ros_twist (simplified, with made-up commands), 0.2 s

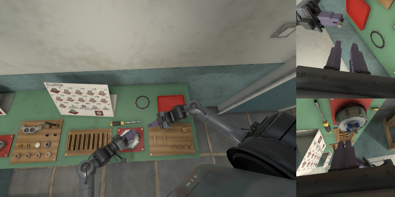R 302 -146 965, 31 68 -67, -90 43 2, 4. L 337 -31 1001, 6 -93 -36, 49 35 -80, 22. Base. Head -39 69. Camera 203 -36 1803, 28 -23 -93, -64 -77 0

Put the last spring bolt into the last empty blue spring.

right_twist: {linear: {x: 0.083, y: 0.095, z: 0.019}, angular: {x: -0.05, y: -1.14, z: 0.73}}
right_gripper: {position: 0.000}
left_twist: {linear: {x: 0.000, y: 0.000, z: 0.000}, angular: {x: 0.00, y: 0.00, z: 0.00}}
left_gripper: {position: 0.022}
cmd_vel: {linear: {x: 0.000, y: 0.000}, angular: {z: 0.00}}
head: {pan: 0.00, tilt: 0.00}
